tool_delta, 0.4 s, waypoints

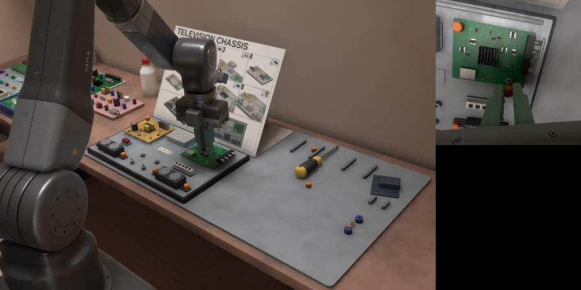R -69 580 987, 0 100 0, 88 0 -47, 11. Base. Camera 1355, -4 50 86, 100 7 0

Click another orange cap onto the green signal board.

R499500505500500500489 B500500500
